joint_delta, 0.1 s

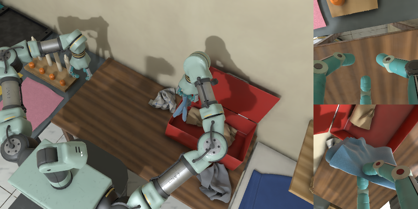R joints 120 28 -97 73 152 -125 -93, 569 -191 284, 12 0 -99, -99 -3 -12, 65, tips 0 -105 133, 9 -1 141, -7 -2 140. L joints 105 52 -100 93 -117 112 23, 517 329 106, 0 0 -100, 94 33 0, 40, tips 0 28 147, 24 -14 146, -24 -14 147. Torso joints 244. Base. Camera -84 -304 1232, 49 18 -85, 49 -87 10

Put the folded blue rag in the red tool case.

R488522505489487491477499t500500500i486498492m514498492 L500500500500500500500501t500500500i501500500m500500500 B500500500
